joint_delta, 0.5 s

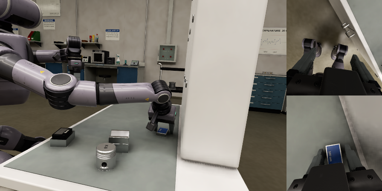R joints 60 50 -41 43 89 -73 -59, 598 -491 652, 45 37 -81, 63 -77 0, 56. L joints 95 -1 -78 94 -84 102 -84, 337 -57 784, 0 0 -100, 0 -100 0, 94. Torso joints 123. Camera 170 -989 906, 53 83 -18, 85 -53 5

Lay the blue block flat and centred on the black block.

R497502501505501501503474
